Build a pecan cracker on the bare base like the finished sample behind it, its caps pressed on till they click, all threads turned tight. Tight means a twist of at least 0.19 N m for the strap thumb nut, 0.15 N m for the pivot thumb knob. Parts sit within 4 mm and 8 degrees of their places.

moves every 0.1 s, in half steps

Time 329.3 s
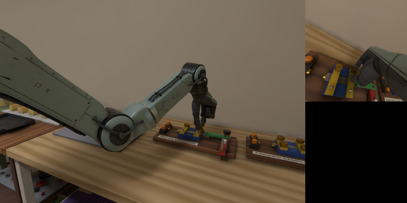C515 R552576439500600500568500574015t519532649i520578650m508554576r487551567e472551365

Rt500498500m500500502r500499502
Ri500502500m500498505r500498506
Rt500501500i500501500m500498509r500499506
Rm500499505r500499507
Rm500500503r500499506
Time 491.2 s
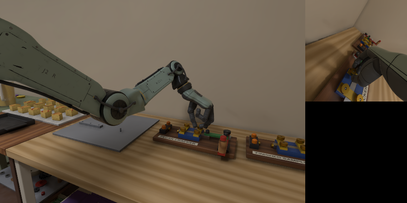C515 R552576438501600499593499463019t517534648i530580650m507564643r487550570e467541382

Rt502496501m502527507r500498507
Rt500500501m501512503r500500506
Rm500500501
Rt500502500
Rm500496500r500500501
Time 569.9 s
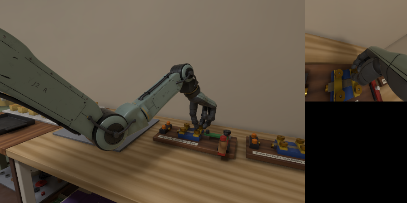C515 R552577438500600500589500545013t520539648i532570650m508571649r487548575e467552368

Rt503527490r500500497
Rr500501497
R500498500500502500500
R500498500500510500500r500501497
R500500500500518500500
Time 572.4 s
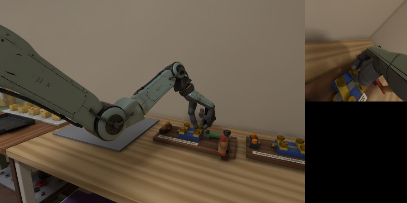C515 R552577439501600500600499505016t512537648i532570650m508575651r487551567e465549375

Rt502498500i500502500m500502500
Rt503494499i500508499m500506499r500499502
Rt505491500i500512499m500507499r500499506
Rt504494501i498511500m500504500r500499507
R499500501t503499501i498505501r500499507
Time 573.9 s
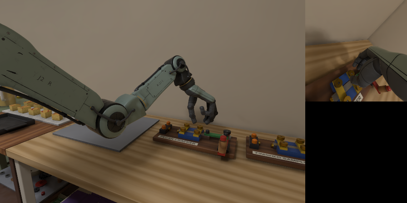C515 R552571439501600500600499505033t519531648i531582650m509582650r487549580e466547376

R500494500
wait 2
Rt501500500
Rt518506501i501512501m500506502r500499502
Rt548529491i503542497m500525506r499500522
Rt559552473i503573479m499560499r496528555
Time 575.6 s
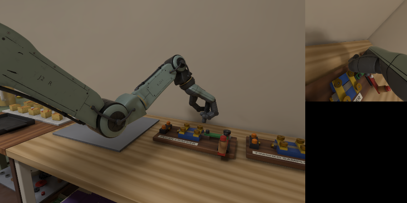C515 R552570439500600500600500505000t551583605i523573653m507559614r485559617e466547376

Rt484480496i500495499m501497491r501497479
Rt493496497m500499493r500500494
Rt498498499i500495499m500500494
R494498503500502500500t498498499
R483498506t498498499
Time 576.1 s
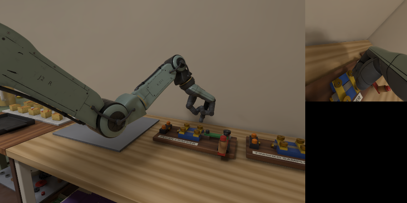C515 R552570439500600500600500505000t530554598i523560650m508552590r486548580e466547376

R460500517500506500500t498499499i500498499
R436502528499508501500t499500499
R418500538499510501500
R408498543500512500500i500498500
R407498541500512500500i500497499
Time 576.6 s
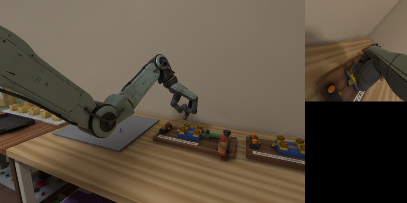C515 R536570446500600500600500497000t527553597i523558649m508552590r486548580e457550381

R412502538499512501500i500499500
R433504531499510501500i500502501
R455506521
R478510509501502501500
R493514502
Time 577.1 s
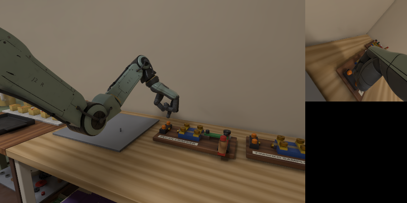C515 R517572454500600500599500489000t527553597i523558649m508552590r486548580e448551385

R500512500
R500508500499500501500
R500504500
hold
hold
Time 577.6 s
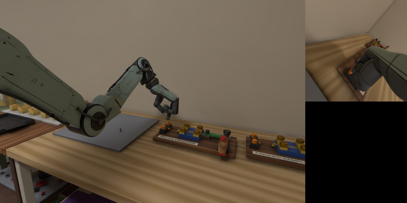C515 R517574454500600500599500489000t527553597i523558649m508552590r486548580e448551385

R500504500
R500508500
R500512500
R500514500
R500514500
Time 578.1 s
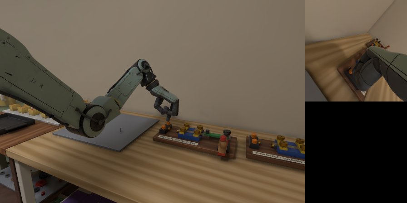C515 R517575454500600500599500488000t527553596i523557649m508552590r486548580e448552384

R499520499
R497524500
R497528500i499501500
R497530500
hold
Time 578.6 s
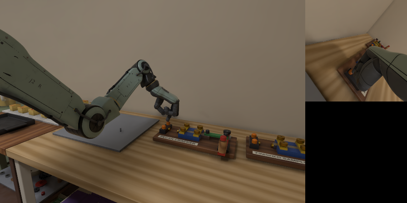C515 R518576454501600501599499488000t527553596i524555648m508552590r486548580e448552384

Ri499504501
hold
R494528500i499505502
Ri498507503
Ri499506502
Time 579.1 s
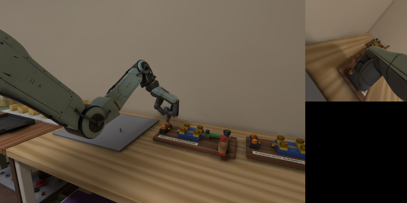C515 R518576454501600502599499488000t527553596i524555648m508552590r486548580e448552384

R497520500i499505502
R497510500
R499502499i499505501
R499492499i499504501
R500488500i499504501
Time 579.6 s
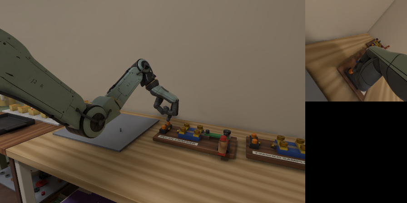C515 R517575454500600500599500489000t527553596i523560650m508552590r486548580e448552384

R500486500i500499500
hold
Ri501496499
Ri500498499
hold
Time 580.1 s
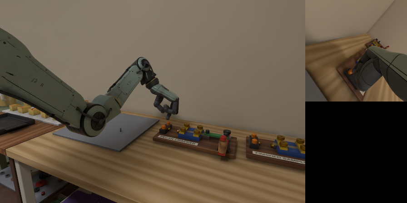C515 R517573454500600500599500489000t527553596i523557649m508552590r486548580e448551385

hold
R499496499500496500500
R500492497500490500500
R498490493500478500500
R497490489500464500500
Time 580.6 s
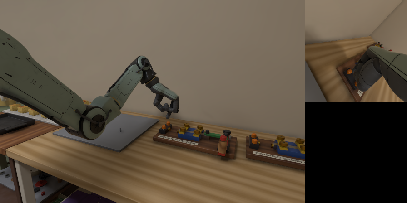C515 R517572453500600500600500501000t527553596i523558649m508552590r486548580e448553383

R497494483500452500500
R495498482500444500500
R495500482500442500500
R495500482501442501500
R495500482501440501500
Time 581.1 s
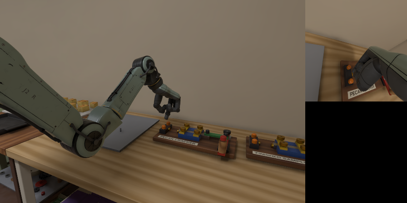C515 R516571448500600500585500553000t527553596i523558649m508552590r486548580e449560372

R495500482501440501500
R495502479501442501500
R496500480500442500500
R495500482500444500500
R495500485501448501500
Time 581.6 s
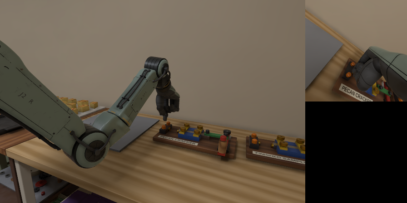C515 R514571444501600500549500587000t527553596i523558649m508552590r486548580e454563364

R497502489500460503500
R500504492499474501500
R500508494499488501500
R499510499
R499510501
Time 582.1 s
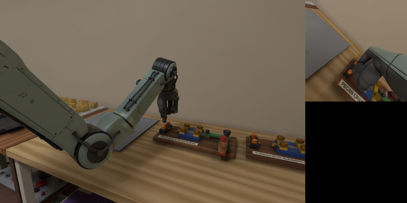C515 R514573442500600500529500596000t527553596i523558649m508552590r486548580e457562362

R500508500500500500500
hold
R500502500
hold
hold
R500504500
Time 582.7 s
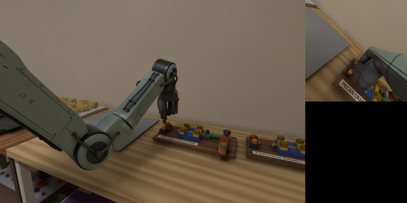C515 R514574442500600500529500596000t527553596i523558649m508552590r486548580e457562362

R500508500
R500512500
R500514500
R500514500
R499518499i499504502
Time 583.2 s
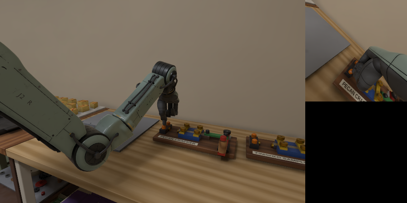C515 R514576442500600500529499596000t527553596i523556648m508552590r486548580e456563361

R499524499i499504502
R499526499i499504501
R499528499i499503501
R500528500
hold
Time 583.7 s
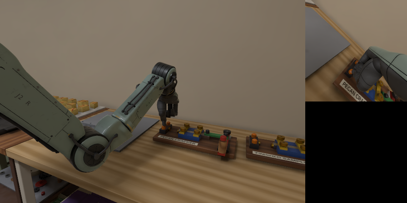C515 R514576442501600501529499596000t527552597i524554648m508552590r486548580e456563361

hold
Ri499505502
hold
Ri499507502
R498518496
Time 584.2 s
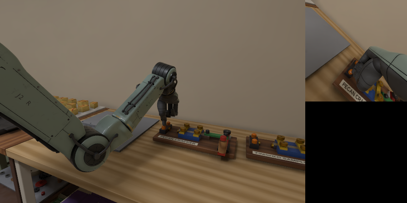C515 R514576442501600501529499596000t527553596i524554648m508552590r486548580e456563361

R498510496i499508503
R499500499i499508503
R500492500
R500488500i499505501
R500486500i500498499
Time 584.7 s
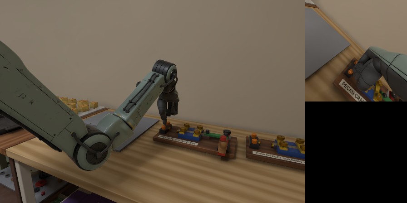C515 R514574442500600500529500596000t527553596i523560650m508552590r486548580e457563362

Ri500496499
hold
hold
R504490496
R511478488
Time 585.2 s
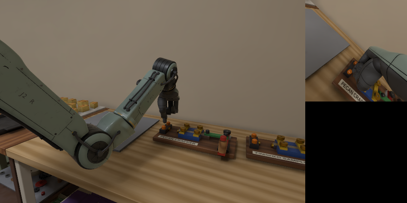C515 R514572441500600500529500596000t527553596i523558649m508552590r486548580e457562362

R526464472
R542456455
R557456441i500499500
R567464431
R571478427
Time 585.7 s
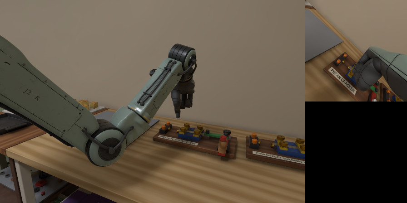C515 R528561426500600500529500596000t527553596i523557649m508552590r486548580e467558359

R570490425
R571496424
R572500425
R572500425500500500500
R570500425
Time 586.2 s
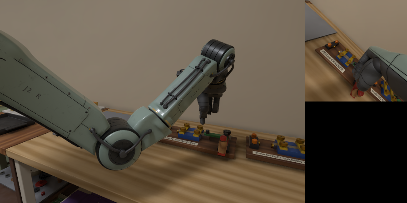C515 R546561407500600500528500596000t527553596i523557649m508552590r486548580e478553349

R567500428
R563500436
R546500453
R529504469
R512508487
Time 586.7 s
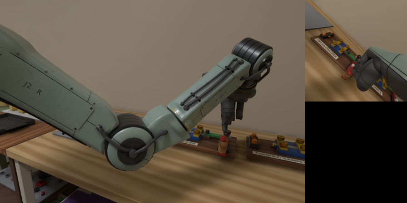C515 R561561391499600500528500596000t527553596i523557649m508552590r486548580e486548341

R503510497
R500510500
R500508500
hold
hold
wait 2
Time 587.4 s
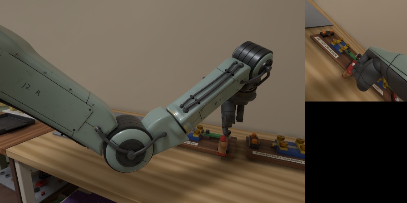C515 R561563391500600500529500596000t527553596i523557649m508552590r486548580e485549341

R500504500
R500508500
R499510501
R499512501
R500516500
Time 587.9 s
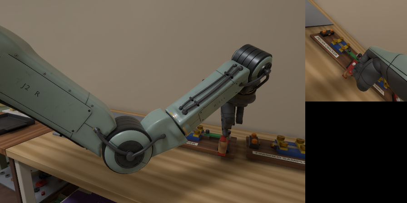C515 R561565392500600500529500596000t527553596i523556649m508552590r486548580e485550341

R499518499
R499522499i500502501
R500524500
R501526499i499503501
R500528497
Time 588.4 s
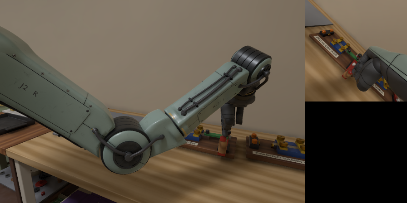C515 R561566392501600501528499596000t527553596i524555648m508552590r486548580e485550341

hold
Ri499505502
Ri499506502
hold
R500526497i499506502
R500520497i499507502
R500512497
R500502500
